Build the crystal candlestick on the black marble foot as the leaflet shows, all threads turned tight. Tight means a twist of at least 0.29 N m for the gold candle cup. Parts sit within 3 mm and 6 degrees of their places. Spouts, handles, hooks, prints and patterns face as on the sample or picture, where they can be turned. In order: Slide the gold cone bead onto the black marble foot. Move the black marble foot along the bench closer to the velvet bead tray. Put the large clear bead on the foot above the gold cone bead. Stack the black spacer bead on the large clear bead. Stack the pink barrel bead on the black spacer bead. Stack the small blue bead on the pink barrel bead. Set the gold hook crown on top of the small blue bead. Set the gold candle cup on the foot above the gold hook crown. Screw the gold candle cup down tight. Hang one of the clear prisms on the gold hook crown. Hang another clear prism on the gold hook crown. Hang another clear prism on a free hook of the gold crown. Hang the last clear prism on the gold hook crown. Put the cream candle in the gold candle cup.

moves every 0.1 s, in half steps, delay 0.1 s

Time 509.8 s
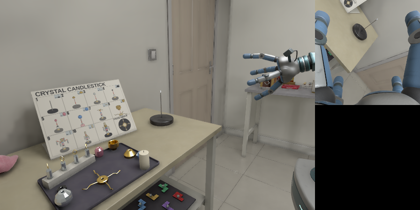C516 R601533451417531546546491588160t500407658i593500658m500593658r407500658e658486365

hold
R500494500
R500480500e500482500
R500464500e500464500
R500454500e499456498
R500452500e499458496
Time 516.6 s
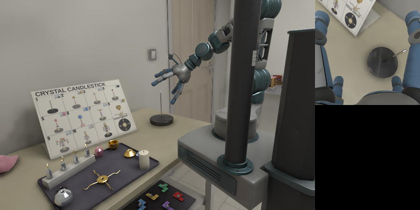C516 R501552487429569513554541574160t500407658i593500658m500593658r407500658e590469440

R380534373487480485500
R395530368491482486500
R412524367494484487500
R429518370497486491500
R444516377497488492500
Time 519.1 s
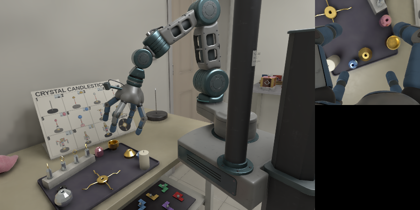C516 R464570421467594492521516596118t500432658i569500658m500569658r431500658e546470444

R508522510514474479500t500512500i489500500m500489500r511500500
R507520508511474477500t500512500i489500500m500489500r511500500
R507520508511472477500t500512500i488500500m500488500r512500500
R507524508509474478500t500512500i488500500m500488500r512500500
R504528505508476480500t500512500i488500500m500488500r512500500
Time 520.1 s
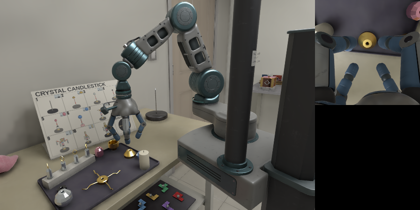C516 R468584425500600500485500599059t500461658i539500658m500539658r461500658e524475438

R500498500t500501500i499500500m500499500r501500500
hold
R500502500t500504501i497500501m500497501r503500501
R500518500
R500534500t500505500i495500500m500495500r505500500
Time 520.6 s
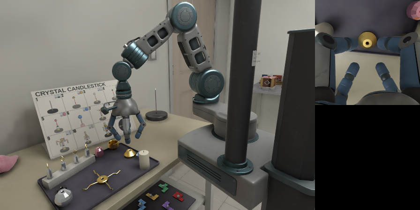C516 R468584425500600500485500599051t500465658i536500658m500536658r464500658e524475438

R500548500t500503499i496500499m500496499r504500499
R500554500t500501500i498500500m500498500r502500500
R502548499
R502536499
R500528500
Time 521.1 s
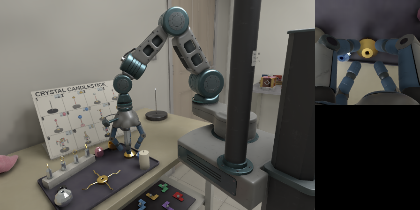C516 R468596425501600500485500599043t500469658i532500657m500532657r468500657e517479437

R498524501
R493514498
R487504494
R482500491
R483500493t500494500i505500500m500505500r495500500
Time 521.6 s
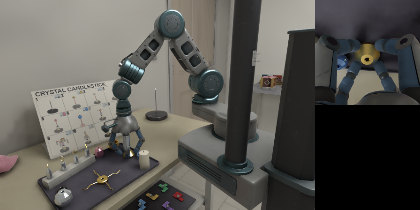C516 R466600424500600500485500599043t500469658i532500658m500532658r468500658e513481435

Rt500491500i508500500m500508500r492500500
R497498499r492500500
hold
R500500500
hold
hold
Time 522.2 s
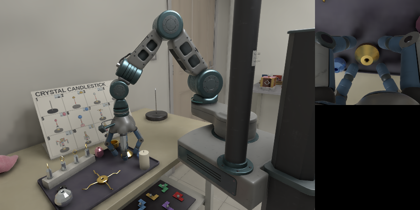C516 R464600423500600500485500599060t500460658i539500658m500539658r460500658e511482435

hold
R503506501
R503512503
R506516504
R506514504
hold
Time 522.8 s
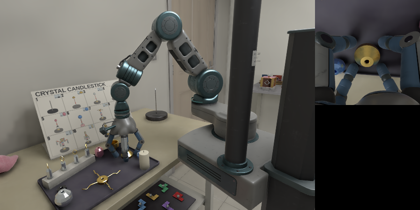C516 R465602424500600500485500599060t500460658i540500658m500539657r460500658e511482435

R503510503m500501500
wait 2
R503506503t500512500i488500500m500489500r512500500
R503504503
Rt500512500i488500500m500489500r512500500
Rt500502499i497500499m500497499r503500499
Rt500503497i495500497m500494497r506500497
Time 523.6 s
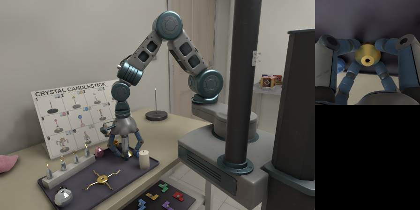C516 R465602424500600499485501599045t500469659i532500658m500533658r468500658e511482435

hold
R500500500
R500490500t500503499
R501466502500504500500
R502444506500510500500
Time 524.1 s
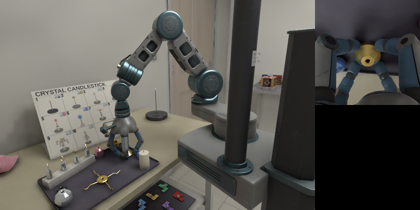C516 R465599424500600500486500599045t500469657i532500657m500532657r468500657e513481435

R508426523500520500500
R513418544500530500500
R520428567500534500500
R524444585500532500500
R527456592499530498500
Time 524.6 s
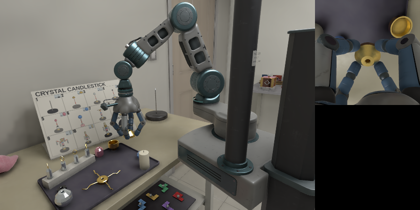C516 R469581438499600500511500599045t500469657i532500657m500532657r468500657e528474443

R528462596499530498500
R528466598502530499500
R528466598502530499500
R528466598500530500500
R528466598500528500500e533502529
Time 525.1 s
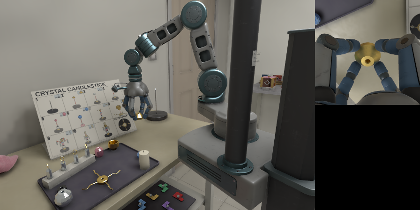C516 R476572461500600500535501594045t500469657i532500657m500532657r468500657e538472449

R528466596502526499500
R528466596502526499500
R528466596500526500500
R528466598499528498500
R528466598500528500500
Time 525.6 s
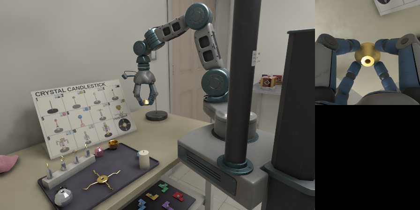C516 R484563487500600499557501582045t500469657i532500657m500532657r468500657e545472456

R528466596502528499500
R528466596502530499500
R528466598502532499500
R528468598500530500500
R528470598500526500500
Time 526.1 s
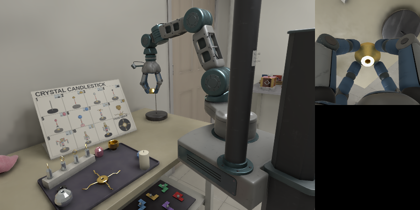C516 R492554513500600500578500563045t500469657i532500657m500532657r468500657e545474465

R528478596502524499500
R525484589502520499500
R519492570502514499500
R512498549
R506500523502502499500
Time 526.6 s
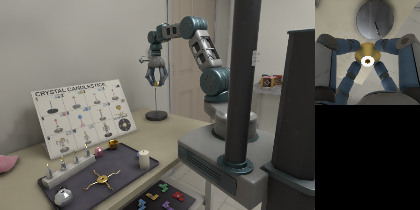C516 R499549535500600499588500548045t500469657i532500657m500532657r468500657e542480477

hold
hold
R500500500
R499500503
R492500509t500502500i497500499m499495498r505500498
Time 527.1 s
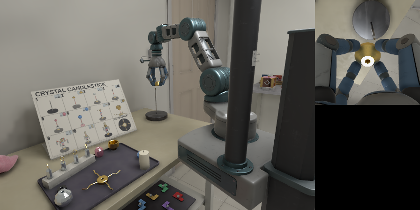C516 R499549537500600500588500548045t500469657i532500657m500532657r468500657e541481478

R484500516m499495498
R481506519m499496499r504500499
R481510519m499496499
R487512513m499496499
R492514507i498500500m499496499
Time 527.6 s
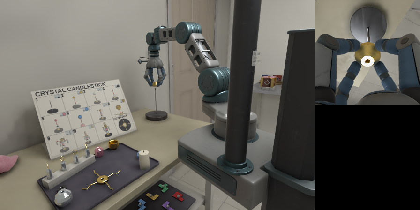C516 R495551541500600500588500548045t500468657i532500657m500533657r468500657e537485482

R497514503m499496499
R499516503t500501499m499496498
R500520500i497500499m499496499e506508506
R500526500m499496499e506508506
R500542500t500502500m499496499
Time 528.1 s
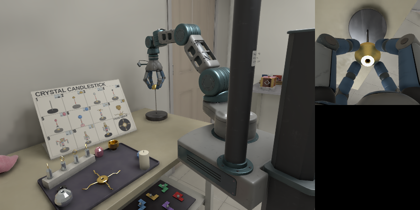C516 R494556542500600500588500548045t500468657i532500657m500533657r468500657e537486483

R500560500m499496499
R500570500i498500499m499496499
R502564499501500504500m499496499
R504536499505500515500m499496498
R506508500508500529500m499496498
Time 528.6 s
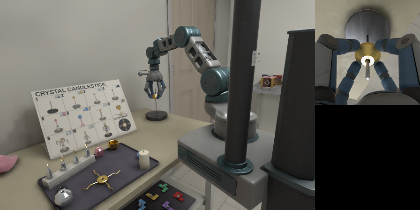C516 R494571542498600501588501548045t500468657i532500657m500533657r468500657e537488485

R509492497509500535500m499496498
R508490497510500537500m499497499
R508492497510500537500t500503499i496500499m500497500
R508492497508500537500t500499501i501500501m500500502r499500501
R508492497508500537500t500498501
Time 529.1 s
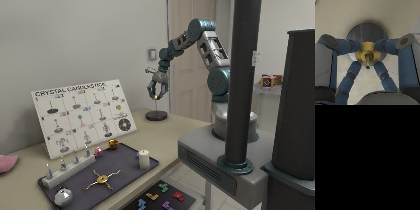C516 R496570542468594510584523549042t500471657i530500656m500532657r469500657e552482481

R508494497510500537500
R509496497510500537500t500499500
R509500497509500535500
R506518498505500522500
R502522499
